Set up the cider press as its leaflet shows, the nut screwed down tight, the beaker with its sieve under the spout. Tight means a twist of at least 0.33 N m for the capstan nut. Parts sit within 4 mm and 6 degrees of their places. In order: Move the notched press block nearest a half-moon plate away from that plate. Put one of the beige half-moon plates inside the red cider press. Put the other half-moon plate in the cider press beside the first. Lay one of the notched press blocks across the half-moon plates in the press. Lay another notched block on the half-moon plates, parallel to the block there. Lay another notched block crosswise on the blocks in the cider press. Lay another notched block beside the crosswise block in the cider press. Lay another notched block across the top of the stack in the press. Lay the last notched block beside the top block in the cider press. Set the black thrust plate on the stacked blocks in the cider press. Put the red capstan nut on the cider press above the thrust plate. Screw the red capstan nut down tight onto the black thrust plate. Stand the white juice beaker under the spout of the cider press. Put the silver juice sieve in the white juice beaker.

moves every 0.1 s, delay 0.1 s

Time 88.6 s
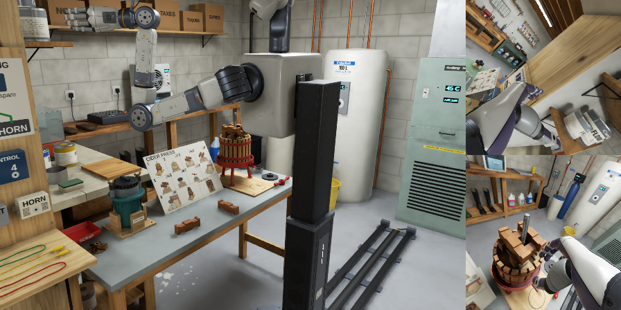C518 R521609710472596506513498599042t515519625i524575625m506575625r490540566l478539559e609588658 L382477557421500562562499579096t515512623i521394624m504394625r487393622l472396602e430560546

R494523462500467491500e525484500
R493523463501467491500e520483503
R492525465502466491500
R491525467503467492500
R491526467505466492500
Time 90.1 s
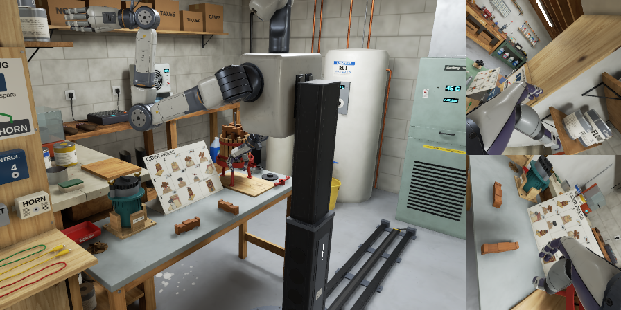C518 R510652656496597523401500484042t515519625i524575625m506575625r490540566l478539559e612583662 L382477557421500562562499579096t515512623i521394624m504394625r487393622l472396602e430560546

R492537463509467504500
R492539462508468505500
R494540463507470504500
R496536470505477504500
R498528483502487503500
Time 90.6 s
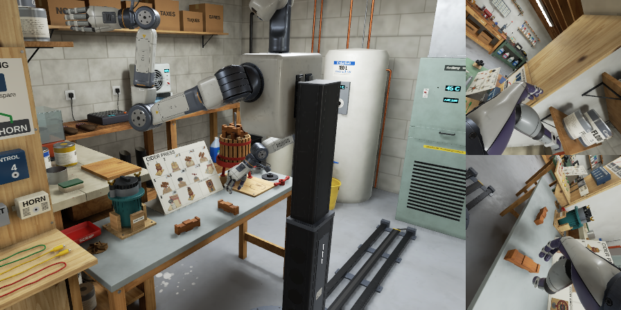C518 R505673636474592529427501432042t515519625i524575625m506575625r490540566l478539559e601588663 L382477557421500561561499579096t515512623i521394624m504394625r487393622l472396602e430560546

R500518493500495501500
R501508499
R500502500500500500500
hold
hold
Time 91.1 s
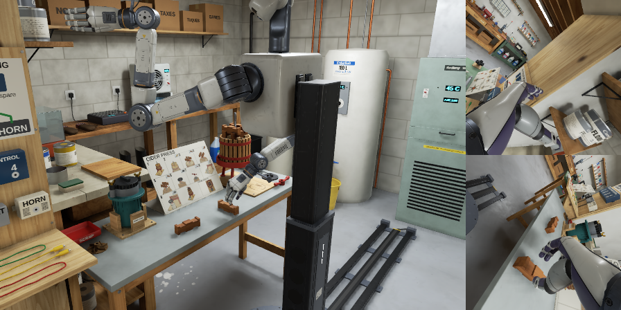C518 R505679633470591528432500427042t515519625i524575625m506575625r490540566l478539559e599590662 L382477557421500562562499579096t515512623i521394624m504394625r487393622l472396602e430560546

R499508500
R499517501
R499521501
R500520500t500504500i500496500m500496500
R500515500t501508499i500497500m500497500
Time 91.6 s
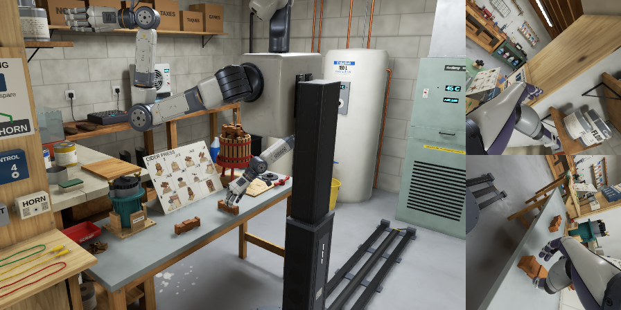C518 R504686634470591528432500427041t515519625i524575625m506575625r490540566l478539559e595592660 L382477557421500562562499579096t515512623i521394624m504394625r487393622l472396602e430560546

R500510500t500503500i500497500m500497500
Rt501509498i499496499m500496499r500500499
R500501500t500498500i500499500m500499500r500500501
Rr500500501
Rt499502501i500497501m500496501
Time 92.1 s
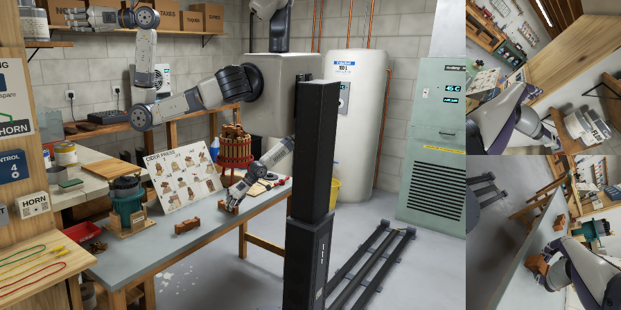C518 R504689634470591528432500427030t515525624i523570625m506570625r490540566l478539559e594593660 L382477557421500562562499579096t515512623i521394624m504394625r487393622l472396602e430560546

Rt500504500i500496500
Rt500505500i500495500m500495500
Rt500501500i500494500m500499500
Rt501509498i500496499m500495498r500500499
Rt502519495i499493498m499492497r500500497l501500497
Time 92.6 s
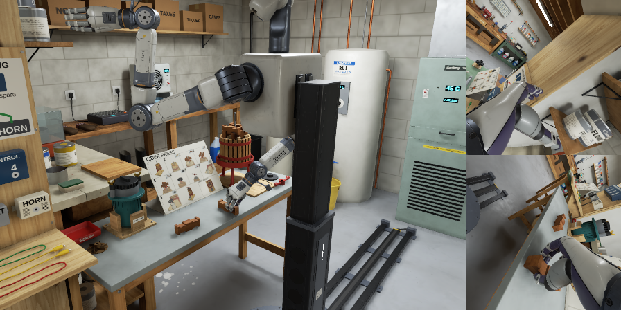C518 R504689633470591528432500427026t515526625i524566626m506567626r490540566l478539559e594593660 L382477557421500562562499579096t515512623i521394624m504394625r487393622l472396602e430560546

Rt503526491i498490496m499488495
Ri498489496r500500497
Rt502524492i498487496m500487495r500500497l501500498
Rr500500497l501501498
Rr500500497l500500498
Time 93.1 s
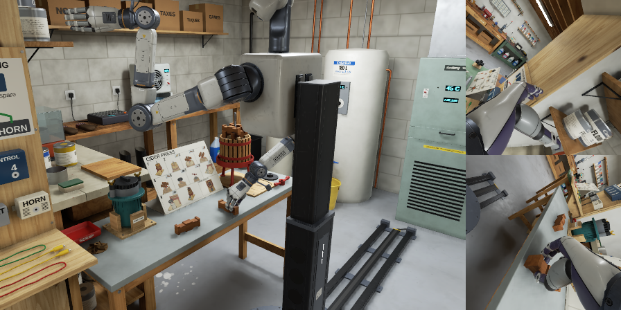C518 R504690634470591528432500427023t515529624i523566625m506566625r490540562l479539556e594593660 L382477557421500562562499579096t515512623i521394624m504394625r487393622l472396602e430560546

Rr500500497l500500498
hold
R500493500r500501498l500501498
R500480500
R501465504499503499500
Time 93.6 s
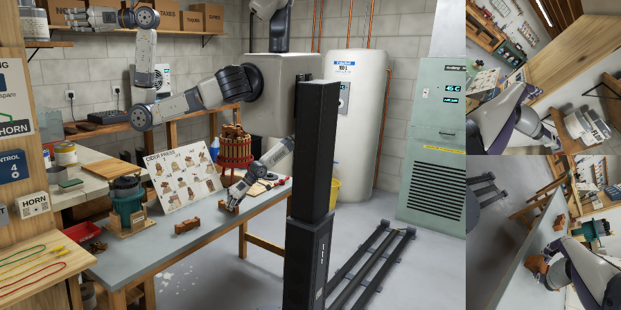C518 R504689634470591528432500427023t515529624i523566625m507566625r490540558l479540553e594593660 L382477557421500562562499579096t515512623i521394624m504394625r487393622l472396602e430560546

R503454511499510500500r500501499l500501499
R504449522500516500500
R506449530501520500500
R505452535501522500500r499501499
R505453539500524500500
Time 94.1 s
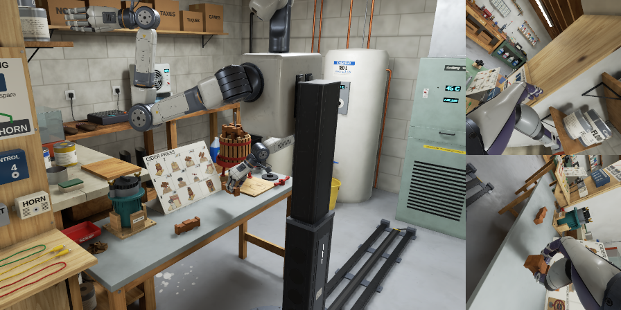C518 R507663644478592534416500446023t515529624i523566625m507566625r490541557l478541551e611585660 L382477557421500562562499579096t515512623i521394624m504394625r487393622l472396602e430560546

R504455541500526500500
R504456541501527500500
R504456541501528500500
R504457541501528500500
R503456542501528500500
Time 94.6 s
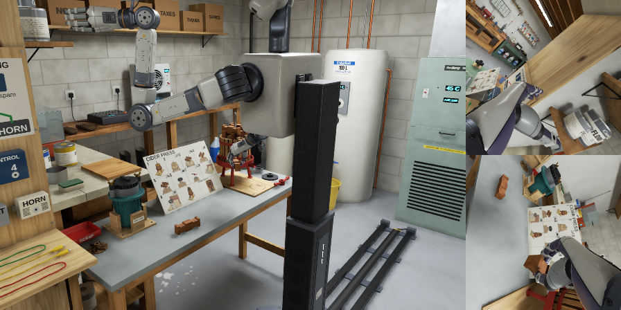C518 R510638666497592540400500492023t515529624i523566625m507566625r490542556l478541551e616582660 L382477557421500562562499579096t515512623i521394624m504394625r487393622l472396602e430560546

R502456542501528499500
R501456544500527499500
R501456543500526499500
R501458543501524499500
R500458545501522500500e472497517
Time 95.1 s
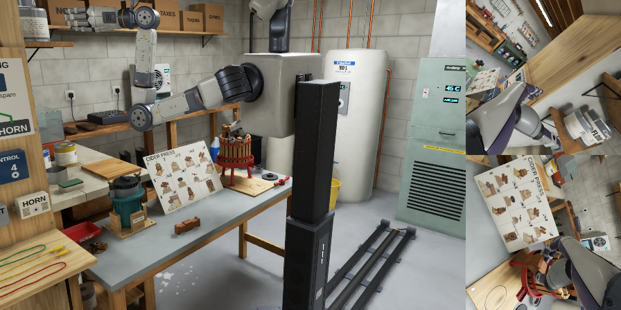C518 R512615689517591537409500540023t515529624i523566625m507566625r490542556l478541551e606583665 L382477557421500562562499579096t515512623i521394624m504394625r487393622l472396602e430560546

R499461547500518500500e473492519
R498463549500514499500
R496473550500509499500
R493486551t501524492i499488497r500501499
R491500543501501500500
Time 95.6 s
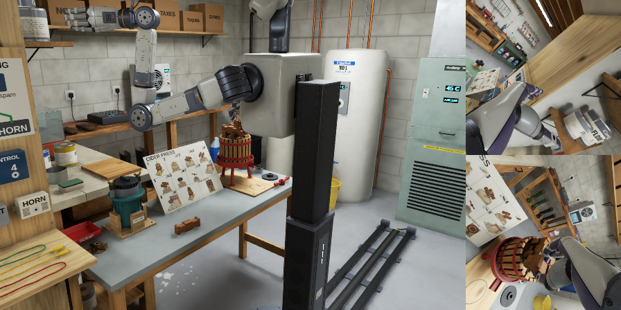C518 R511598712526591531422501562023t515529624i523566625m507566625r490542556l478541551e595579672 L382477557421500562562499579096t515512623i521394624m504394625r487393622l472396602e430560546

R491511529
R494513515
R497508505
hold
hold
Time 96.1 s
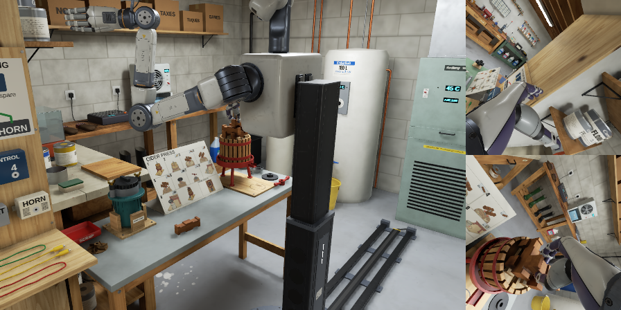C518 R507601726526591531423501563023t515529624i524566626m507566625r490543556l478541551e590579674 L382477557421500562562499579096t515512623i521394624m504394625r487393622l472396602e430560546

hold
R500501500501500500500
R499502500503501499500
R499503499503501499500
R499502499
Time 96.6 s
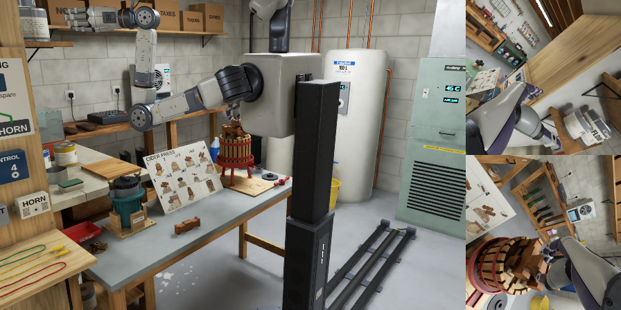C518 R507602726527590534423499564023t515529624i524566626m507566625r490543556l478541551e590580674 L382477557421500562562499579096t515512623i521394624m504394625r487393622l472396602e430560546

R500503499
R500504500
R500505500
R500505500
R500506500
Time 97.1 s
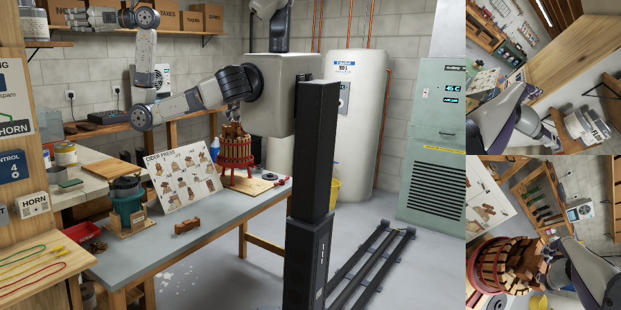C518 R507603725527590534423499564023t515529624i524566626m507566625r490543556l478541551e590580673 L382477557421500562562499579096t515512623i521394624m504394625r487393622l472396602e430560546

R500505500
R500504500
hold
hold
R500501500t501518494i499491497m499490496
